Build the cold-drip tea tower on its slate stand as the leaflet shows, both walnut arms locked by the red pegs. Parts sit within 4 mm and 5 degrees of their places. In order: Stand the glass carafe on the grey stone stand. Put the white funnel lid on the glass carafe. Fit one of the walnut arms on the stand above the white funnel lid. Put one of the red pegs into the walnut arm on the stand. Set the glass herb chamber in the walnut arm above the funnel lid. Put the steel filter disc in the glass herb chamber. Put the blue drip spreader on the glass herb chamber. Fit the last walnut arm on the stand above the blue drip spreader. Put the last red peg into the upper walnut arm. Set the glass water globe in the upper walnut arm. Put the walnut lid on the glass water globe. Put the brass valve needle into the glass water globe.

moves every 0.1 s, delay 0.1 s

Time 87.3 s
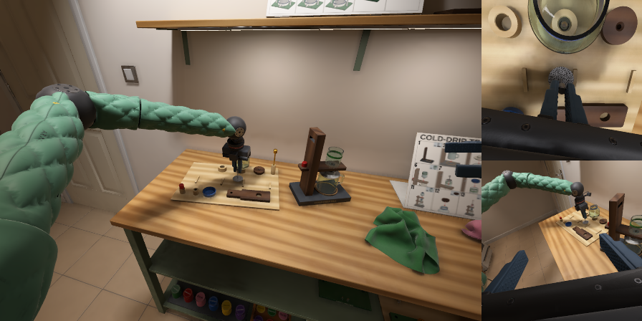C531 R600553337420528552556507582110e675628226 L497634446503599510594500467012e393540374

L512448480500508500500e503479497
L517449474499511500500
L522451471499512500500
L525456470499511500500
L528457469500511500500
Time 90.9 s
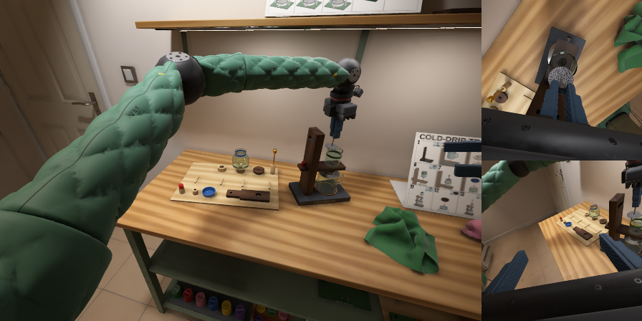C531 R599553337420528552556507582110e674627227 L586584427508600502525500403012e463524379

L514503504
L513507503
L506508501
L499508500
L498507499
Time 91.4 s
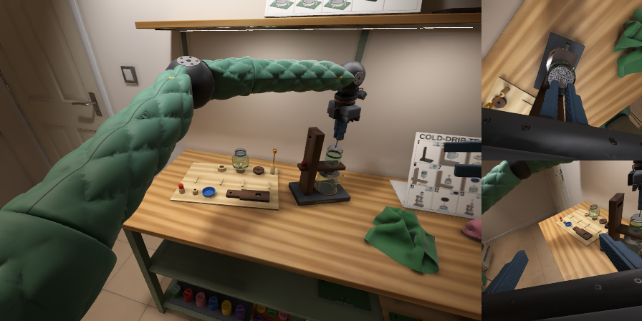C531 R599553337420528552556507582110e674627227 L591587429508600502525500403012e468527379

L498504499
L499501499
hold
hold
hold
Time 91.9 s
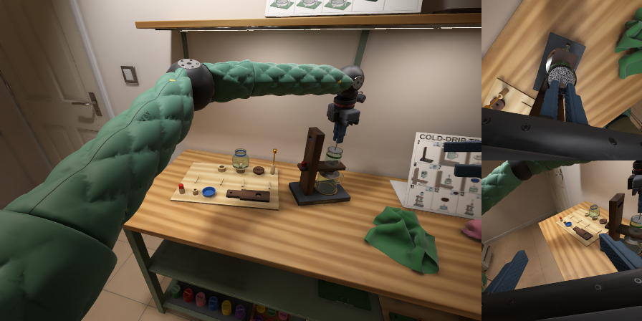C531 R599553337420528552556507582110e674627227 L591590429508600502525500403012e468528379

hold
L498498499
L498497498
hold
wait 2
L498510500
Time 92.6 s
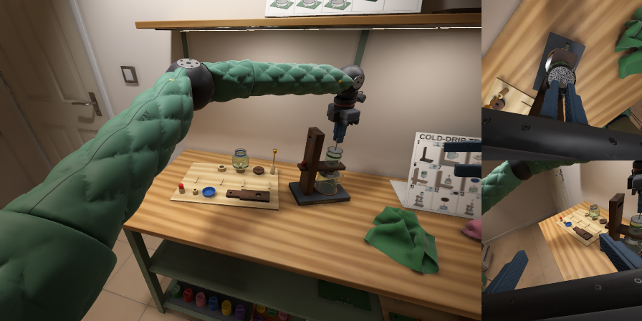C531 R599553337420528552556507582110e674627227 L591589428508600502525500403012e468528379

L498521500
L498527499500499500500e510517502
L499525499
L499519499
L498514499
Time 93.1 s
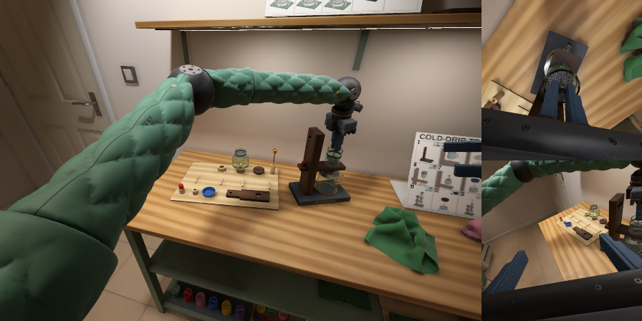C531 R599553337420528552556507582110e674627227 L591601428508600502526500403012e468533380

L498505499
L498501499500500500510
L498498499500500500508
hold
hold
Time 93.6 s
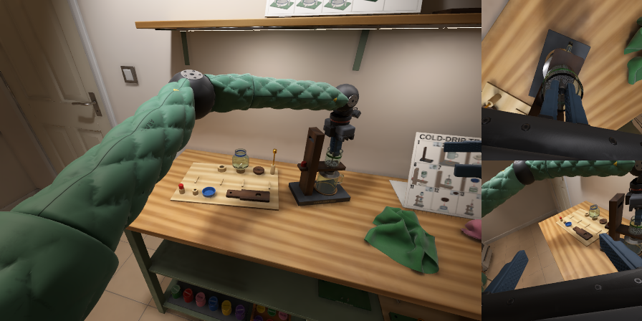C531 R599553337420528552556507582110e674627227 L590604428508600502526500403020e468534380

hold
hold
L499486499
L499474499
L498465498
L496465495500498499500
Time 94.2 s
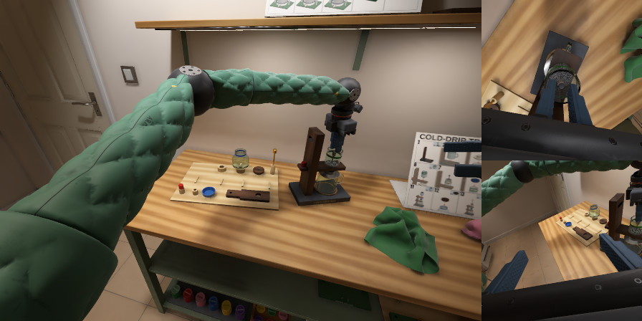C531 R599553337420528552556507582110e674627226 L590596428508600502526500403020e467530380

L491458490501494498500
L485454486501490498500
L475453484501488498500e478473495
L466457484501488498540e469476496
L456467486501488497540e459483498
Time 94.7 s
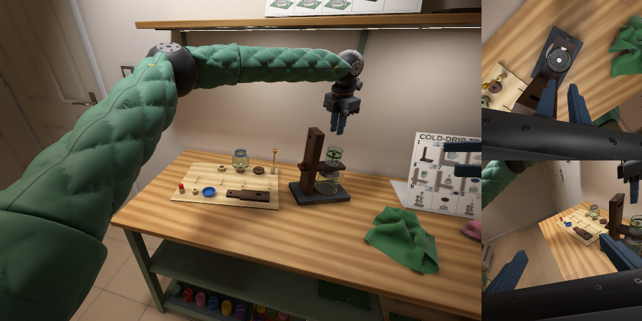C531 R599553337420528552556507582110e674627227 L581574422511599506541501409020e454516377

L449481490500489497540e453492499
L444497496500490498540
L444508500500491499540
L444516502500492499526
L446521502500494499500
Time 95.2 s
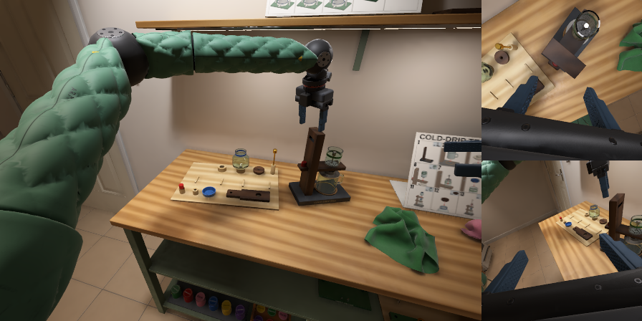C531 R599553337420528552556507582110e674627227 L555573420513599509557500418086e427514376

L447525503501494499500e458514498
L448526504501494499500e460513496
L450527503500495499500
L450530504500496500500
L451531504500496500500
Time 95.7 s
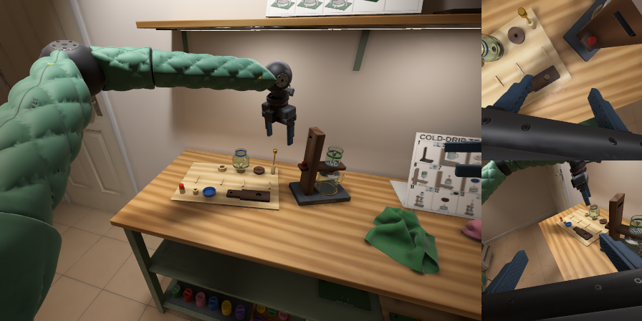C531 R600553337420528552556507582110e675627227 L532586422514598511563500423086e407518374

L451531504501496499500
L452531503501496499500e466519492
L452531502500496499500e466518490
L452530502500496500500e468520490
L452531501500497500500e468522489
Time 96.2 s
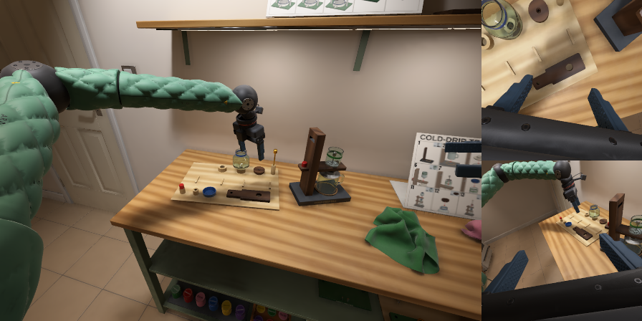C531 R600553337420528552556507582110e675627226 L508602424515598513569500427086e387528368

L452532501501497500500e468520487
L453532501501497499500e470519486
L451532500e470521485
L451530499500498500500e471520484
L451530498e472518483
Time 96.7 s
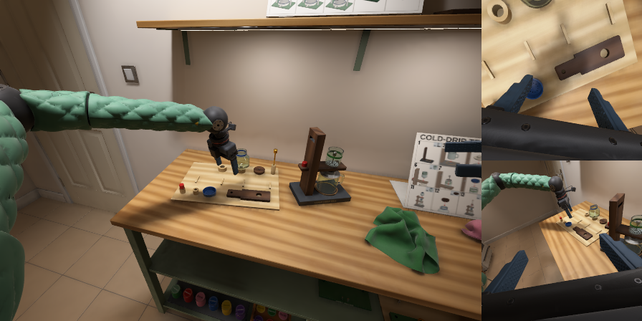C531 R600553337420528552556507582110e675628227 L484619425515598515572500430086e368537360

L453529497500499500500
L461524497
L471517497
L485508498
L495502499
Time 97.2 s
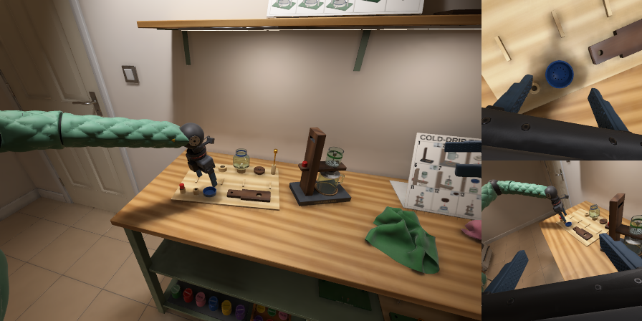C531 R600553337420528552556507582110e676628227 L465632424515598515573500431086e353546349

hold
hold
hold
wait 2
L501499499
L502499499
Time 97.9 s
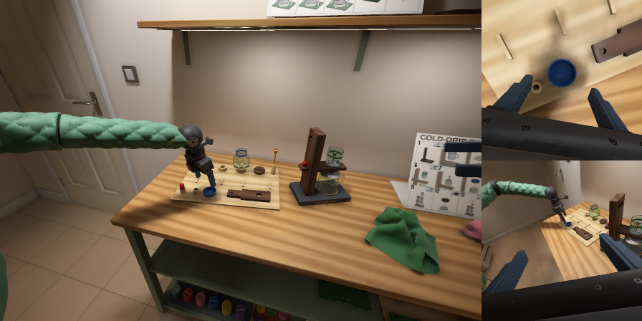C531 R600553337420528552556507582110e675627227 L465632424514598515573500431086e353546350

hold
L500498499
hold
L500503499
L501512500
L502520502500499500500
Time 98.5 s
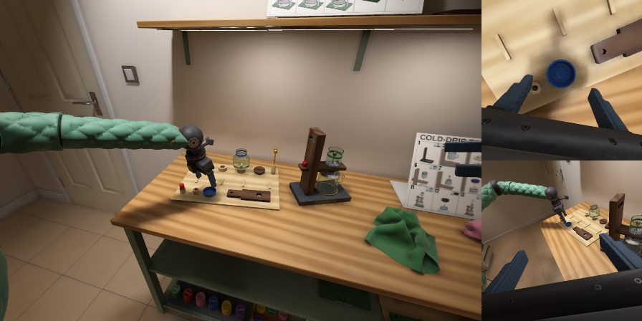C531 R600553337420528552556507582110e675627227 L465634424514598515573500431086e354547350

L502524503e513505512
L502523502
L503517501501500500500
L502514501
L502512501
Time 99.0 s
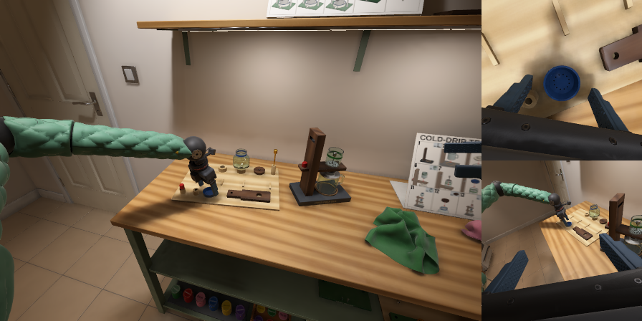C531 R600553337420528552556507582110e675628226 L466645425514598515573500432086e357549353

L501509501
hold
hold
L500498498500500500460
L500498498500500500460
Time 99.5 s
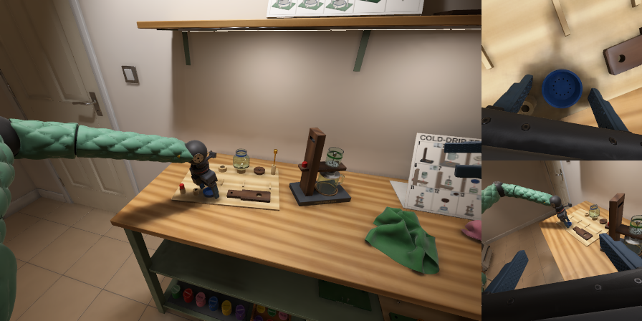C531 R600553337420528552556507582110e675628226 L467648426514598515573500432085e358551354

L500499499500500500460
L499499500500500500460
L499499499500500500490
L500499499500500500490
L500499499500500500490
hold
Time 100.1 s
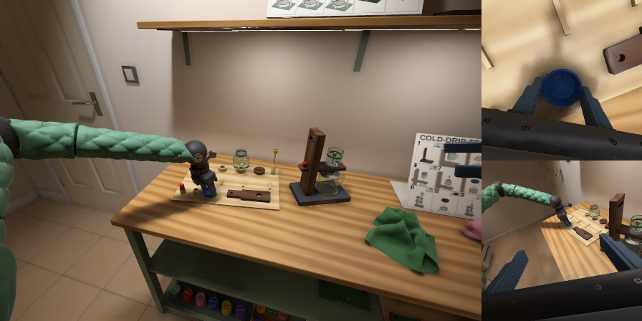C531 R600553337420528552556507582110e675628227 L467648426514598515573500432057e358551354

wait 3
L500488499
L501476498
L504461496e502487500
L509452492e503482500
L517448488e505482502
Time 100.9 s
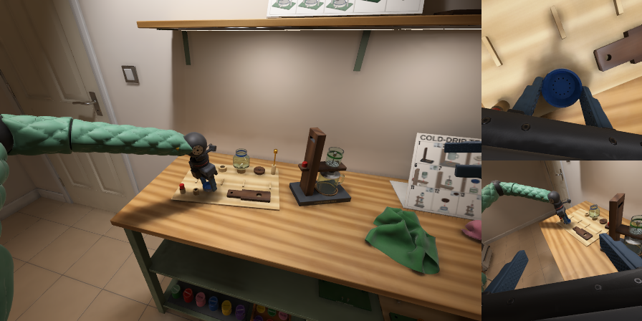C531 R600553337420528552556507582110e675628226 L468638425514598515573500432057e357548353

L523450484500501500500e509483505
L529454482500503500500e514483509
L532457480500505500500e518482511
L536460479500506500500e523482514
L539461478500507500500e527482516
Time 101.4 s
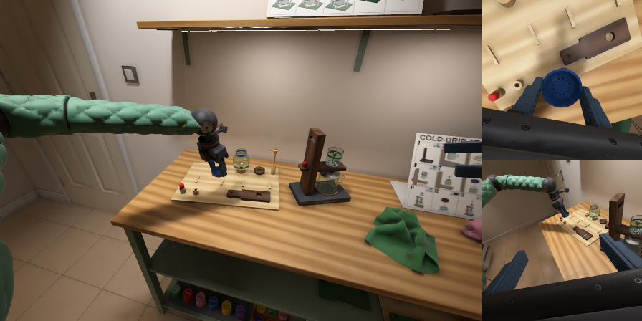C531 R600553337420528552556507582110e675628227 L481614417515598515570500429057e360538354

L541464479499508500500e531482518
L543467479499508500500e532482518
L545470479500507500500e536483519
L547472480500507500500e540483520
L548475481500507500500e542485520
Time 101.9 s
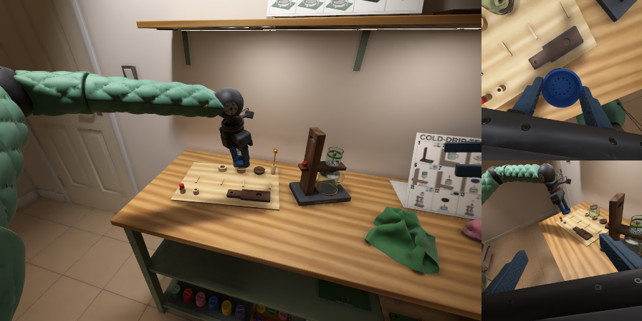C531 R600553337420528552556507582110e675627227 L503598407516598513561500420057e372528361

L549476482500507500500e544484519
L549479483500507500500e545486518
L550480485500507500500e547488518
L552482486500507500500e551490518
L552485488500507500500e552492516
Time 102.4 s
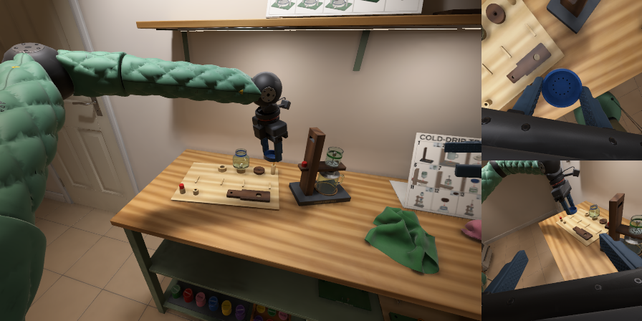C531 R600553337420528552556507582110e675628227 L531587398517598510549501413057e398518371

L553487490500507499500e554495515
L554489492500507499500e556497514
L554491494500507499500e557499513
L554494497500508500500e558501511
L555497502500508500500
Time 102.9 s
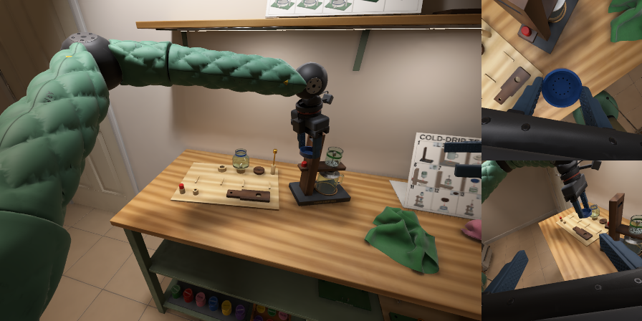C531 R600553337420528552556507582110e675628227 L556582395518598508539500408057e418515375

L554500508500508500500
L551503515500509499500
L546506523501510499500
L535510534501511499500
L523514542501510500500e538524505
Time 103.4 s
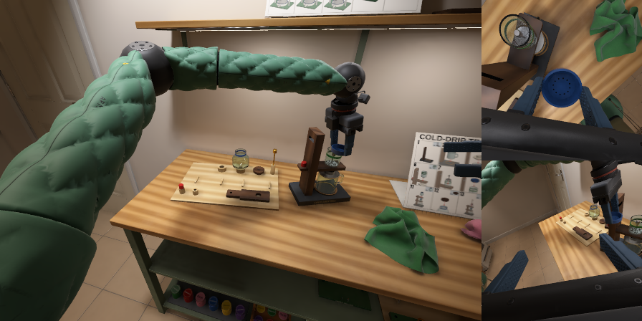C531 R599553337420528552556507582110e674627227 L583584402518598504523500403057e445519379

L507515549500508500500
L494513550501506500500
L486511544
L486506531501501499500
L490502515
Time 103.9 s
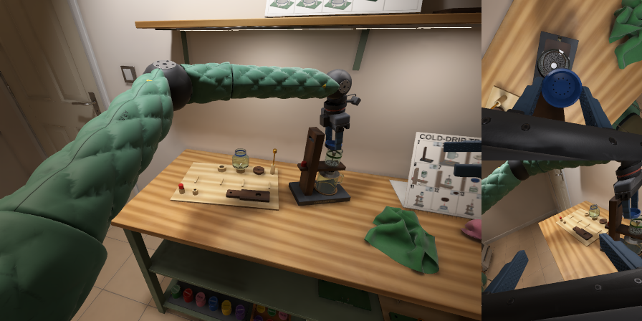C531 R599553337420528552556507582110e674627227 L584592425518598502512500401057e454529381

L495499505
L499498500
hold
hold
hold
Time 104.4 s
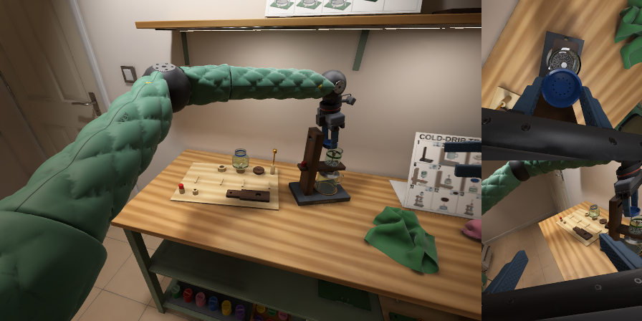C531 R599553337420528552556507582110e674627227 L583592427519598503512500401057e453530382

L497498500
L496498500
hold
hold
hold
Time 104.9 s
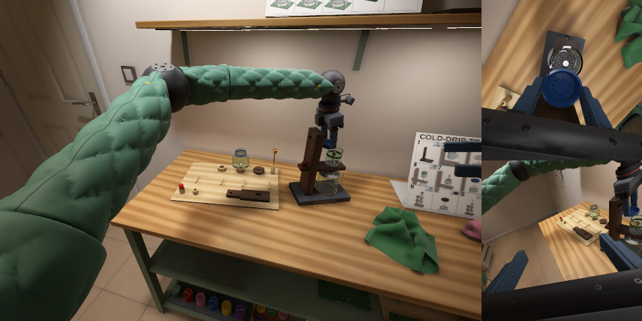C531 R599553337420528552556507582110e674627227 L582592428519598503512500401057e452530382

L510499500
L520500502
L521504501
L514508501500500500500
L505510500
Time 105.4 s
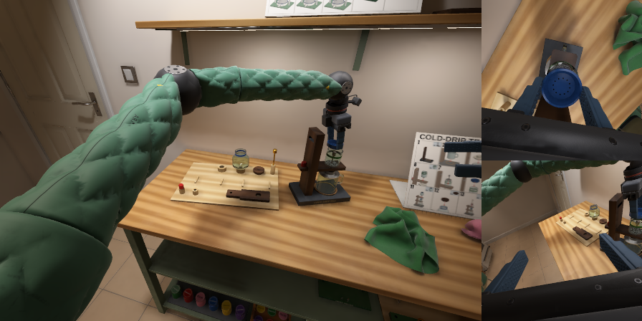C531 R599553337420528552556507582110e674627227 L590594429518598502512500401057e460532381

L500508500
L498504499
hold
hold
hold
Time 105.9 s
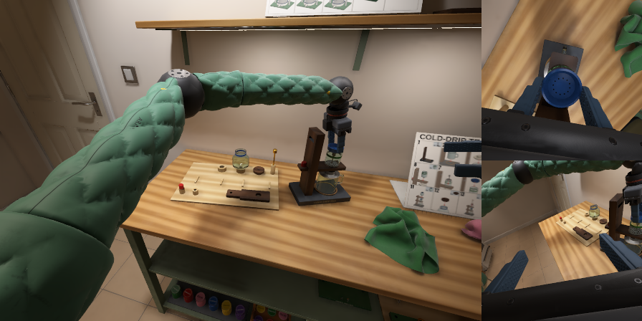C531 R599553337420528552556507582110e674627227 L590597428519598502512500401057e461533381

hold
hold
L498499500
hold
L498500499
hold
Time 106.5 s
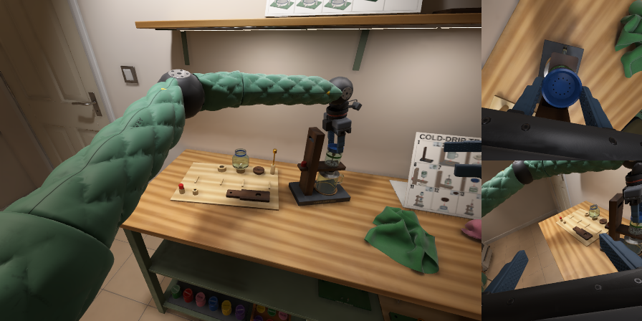C531 R599553337420528552556507582110e674627227 L590597429519598502512500401057e461534381

hold
L498499500500500500518
hold
hold
L499498499
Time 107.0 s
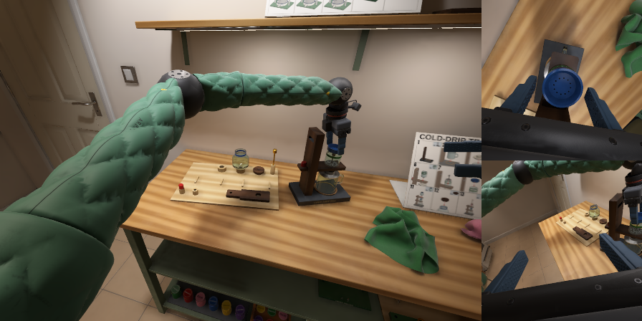C531 R599553337420528552556507582110e674627227 L590598429519598502512500401074e461534382

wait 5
L499498498
hold
hold
hold
L496486499
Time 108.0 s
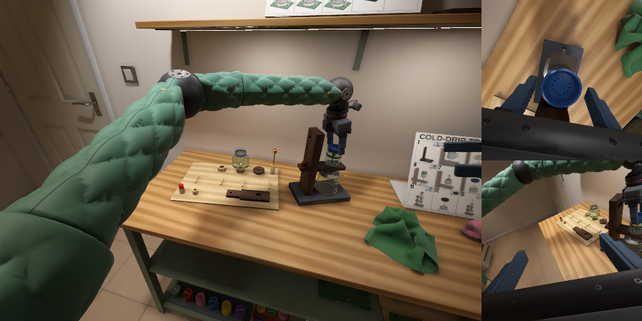C531 R599553337420528552556507582110e674627227 L590598428519598502512500401075e461534381

L493472498500501499500
L488458495500503496500e491486498
L483453491501504494500
L475450488501505493500
L468455486500506492510
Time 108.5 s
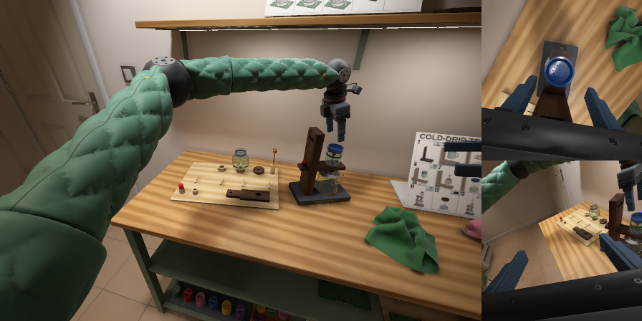C531 R599553337420528552556507582110e674627227 L585581426524597502508501400075e454527381

L459467486500506492500
L452481487500506492500
L449499489500506493500
L449512491499505494500
L451524493499504495500e452526498
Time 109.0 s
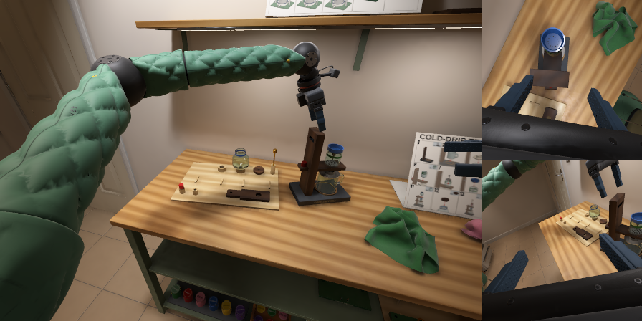C531 R599553337420528552556507582110e675627227 L561572420538593499497501400085e420528380

L455531495499504495500e455526496
L458536497499504496500
L460540498499503496500
L464540499500503497500
L465542500500502497500
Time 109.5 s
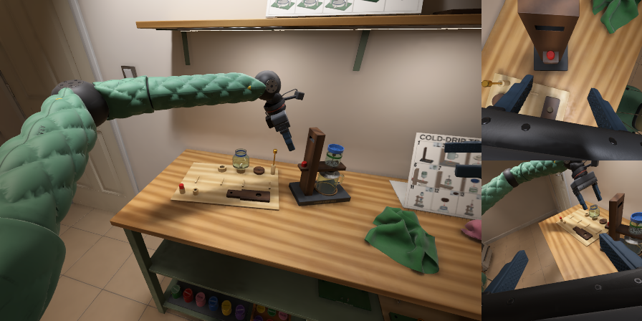C531 R600553337420528552556507582110e675628226 L541591419545589496491500400085e398541376

L466545501499502497500e473530493
L468544502499502497500e477527493
L470546502500502498500e480526493
L471547502500502498500e482527493
L472548503
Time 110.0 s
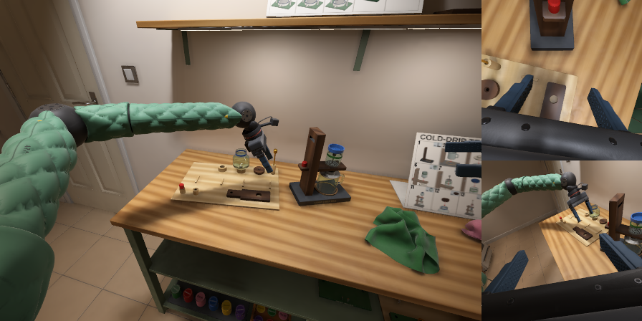C531 R600553337420528552556507582110e675627226 L527612420548588495488501401085e386551372

L474546504500501499500
L480538503
L485529501500500499500
L491515500
L496505500
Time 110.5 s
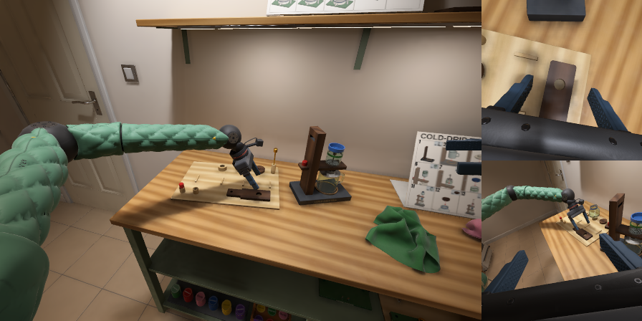C531 R600552337420528552556507582110e675627227 L516631421550587493487500401085e378562368

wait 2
L500498499
hold
L500498499
L501498499
hold
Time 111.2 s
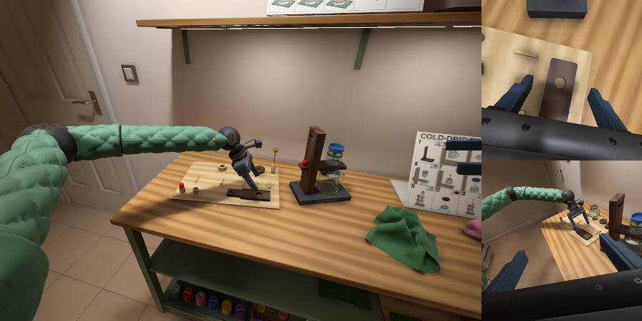C531 R600552337420528552556507582110e675627227 L516632421550587493487500401085e378562368

hold
hold
L500507499500500504500
L502516498501500508500
L504522498501500510500
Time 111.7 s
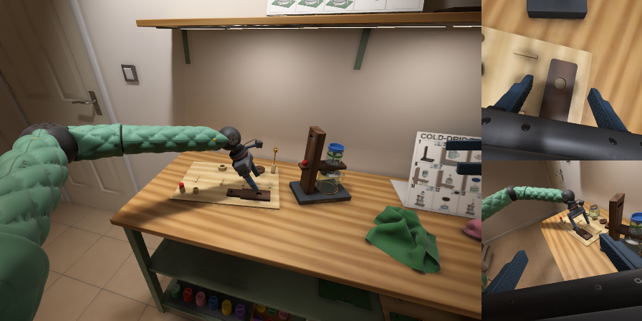C531 R600552337420528552556507582110e675627227 L517633421548587494487500401085e379562369

L504523498502500510500
L504522498501500508500
L504517498501500505500
L504514498501500503500
L503512498
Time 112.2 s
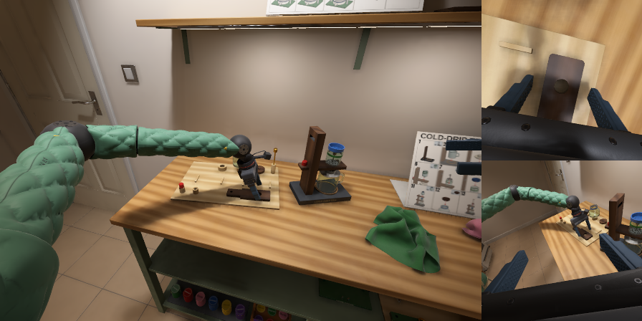C531 R600552337420528552556507582110e675627227 L519644421535594495486500401085e387563373

L502507499500500500500
hold
hold
L499499499500500500460
L499499499500500500460
